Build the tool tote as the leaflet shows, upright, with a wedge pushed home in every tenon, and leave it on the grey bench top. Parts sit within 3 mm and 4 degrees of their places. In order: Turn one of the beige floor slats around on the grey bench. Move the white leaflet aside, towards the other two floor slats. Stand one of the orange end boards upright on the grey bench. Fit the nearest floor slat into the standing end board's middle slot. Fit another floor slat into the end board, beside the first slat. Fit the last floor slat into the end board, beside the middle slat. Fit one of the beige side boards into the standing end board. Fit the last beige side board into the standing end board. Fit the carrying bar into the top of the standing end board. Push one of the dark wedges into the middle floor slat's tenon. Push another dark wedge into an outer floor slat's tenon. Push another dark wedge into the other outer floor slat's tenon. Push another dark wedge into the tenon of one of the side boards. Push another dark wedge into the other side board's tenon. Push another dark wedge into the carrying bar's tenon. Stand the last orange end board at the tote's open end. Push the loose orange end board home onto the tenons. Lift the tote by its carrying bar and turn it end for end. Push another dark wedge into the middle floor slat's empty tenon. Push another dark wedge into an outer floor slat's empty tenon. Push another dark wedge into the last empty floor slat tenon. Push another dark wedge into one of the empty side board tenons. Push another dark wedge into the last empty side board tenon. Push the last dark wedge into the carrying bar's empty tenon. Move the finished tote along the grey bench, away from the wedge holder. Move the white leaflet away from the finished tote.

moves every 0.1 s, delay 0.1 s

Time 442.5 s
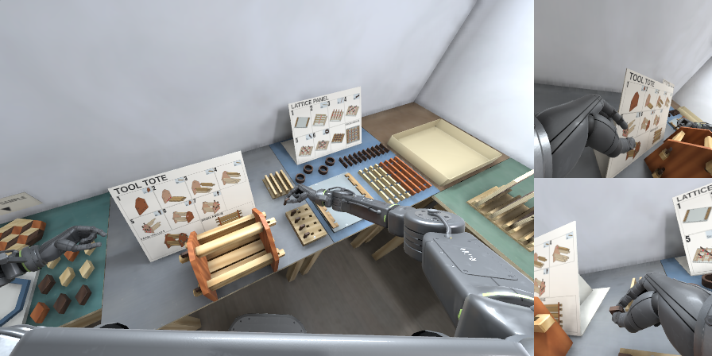C550 R519657355417552480471491595000t513530604i515545606m506537554r492534550l483532545e587592290 L383630304594532506510491401008t512475605i513447605m505464562r492467556l482467550e375561239

R470498450510500505500
R479498446510500505500
R484498448509500504500
R485499454508499504500
R484501460506499503500
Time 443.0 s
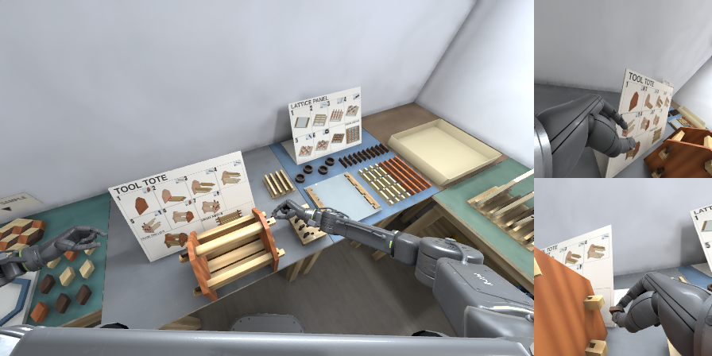C550 R509657338414550486471478593000t513530604i515545606m506537554r492534550l483532545e593598279 L383629304594532506509491401008t512475605i513447605m505464562r492467556l482467550e375561240

R482502469504499503500
R482503478502500502500
R486502487
hold
hold
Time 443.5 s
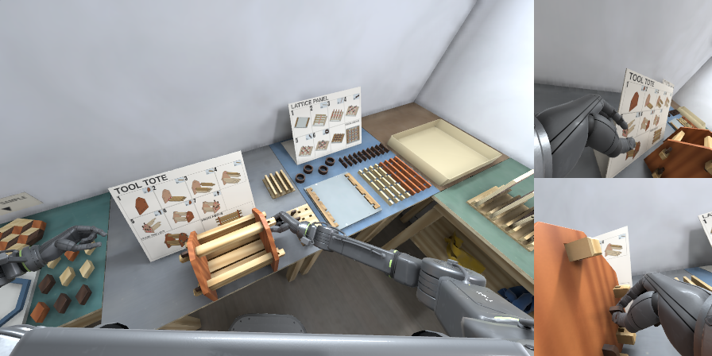C550 R502658328413548487472473592000t513530604i515545606m506537554r492534550l483532545e593604270 L383629304594532506510491401008t512475605i513447605m505464562r492467556l482467550e375561240

hold
hold
R500501498498504501500
R500503497496508502500
R500504497496508502500
R501504498
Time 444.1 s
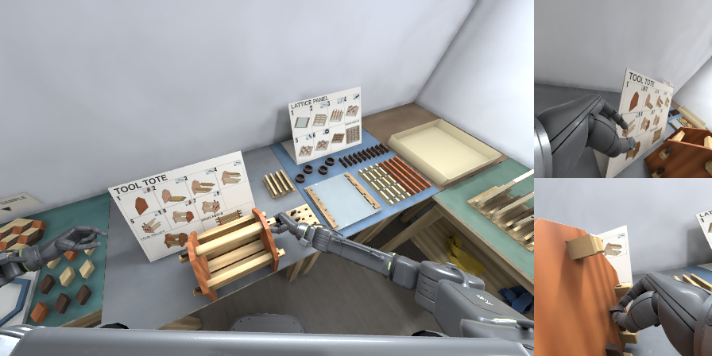C550 R502658327412547489475474593000t513530604i515545606m506537554r492534550l483532545e592606268 L383629304594532506510491401008t512475605i513447605m505464562r492467556l482467550e375561239

R501503498
R501502498500501500500
R501501498
R502500497
R502500496
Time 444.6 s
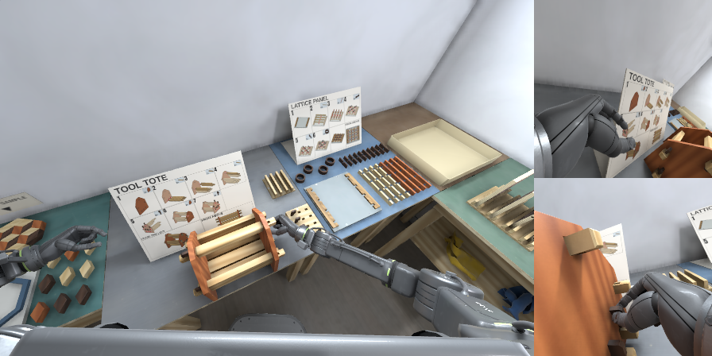C550 R502659327412546493480476595000t513530604i515545606m506537554r492534550l483532545e592608265 L383629304594532506510491401008t512475605i513447605m505464562r492467556l482467550e375561239

hold
R501501499498500499500
R500501502494500497500
R498501505489500495500
R497502507485500493500
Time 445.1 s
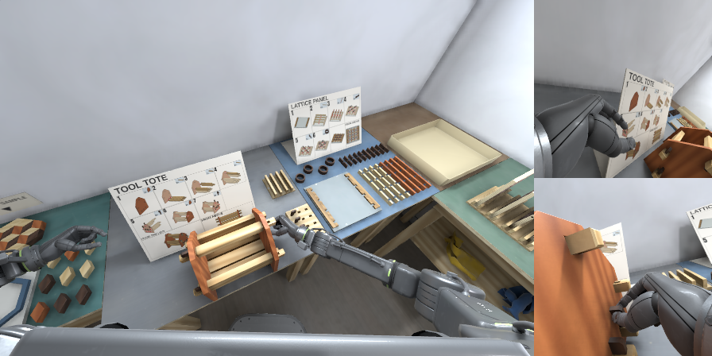C550 R502660327412547492479478595000t513530604i515545606m506537554r492534550l483532545e592607266 L383629304594532506510491401008t512475605i513447605m505464562r492467556l482467550e375561240

R496503508482500492500
R496505508482500491500
R498503506487500493500
hold
R501500500
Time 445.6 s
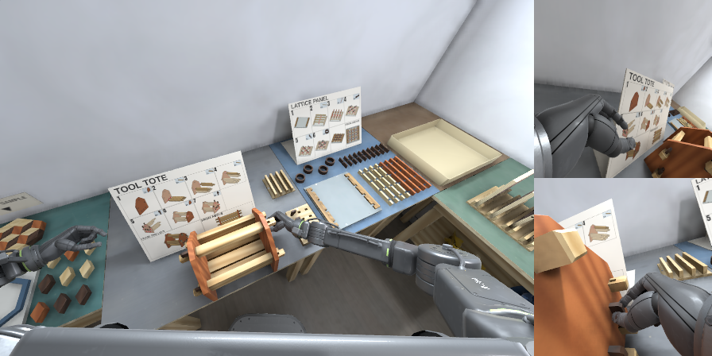C550 R500661329417552481479502598000t513530604i515545606m506537554r492534550l483532545e593600278 L383629304594532506510491401008t512475605i513447605m505464562r492467556l482467550e375561239

hold
hold
hold
R501499499501500501500
R501499498503500501500
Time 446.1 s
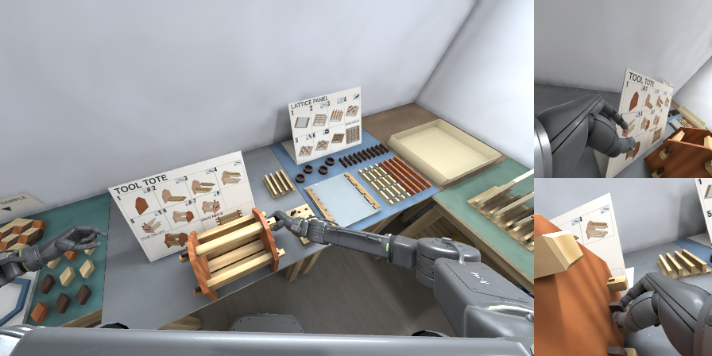C550 R500661330418553480478504598000t513530604i515545606m506537554r492534550l483532545e593599279 L383629304594532506510491401008t512475605i513447605m505464562r492467556l482467550e375561240

R502499498504499502500
R502499498505499502500
R502499498505499502500
R501499498505500502500
R501499498505500502500
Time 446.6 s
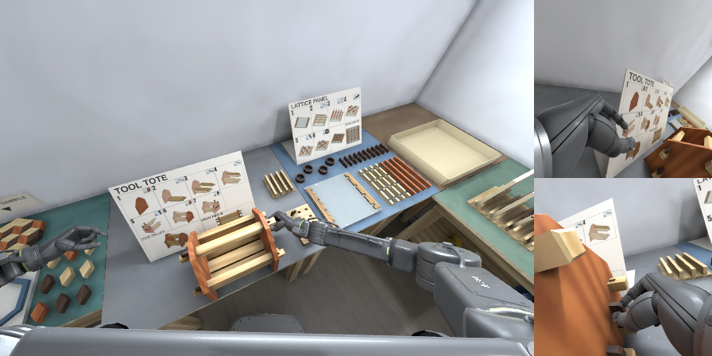C550 R501661329417553481478499597000t513530604i515545606m506537554r492534550l483532545e593600277 L383629304594532506510491401008t512475605i513447605m505464562r492467556l482467550e375561239

R501499498505500502500
R501499498505499502500
R501499497505499502500
R501498497505499502500
R502498498505500502500
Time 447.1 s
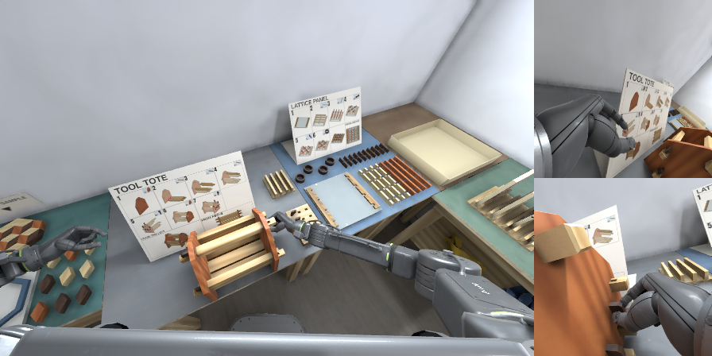C550 R500661329416552484477491597000t513530604i515545606m506537554r492534550l483532545e592603274 L383629304594532506510491401008t512475605i513447605m505464562r492467556l482467550e375561239

R502499498505500502500
R502499498505500502500
R501499498505499502500
R501499498505499502500
R501499498505500502500
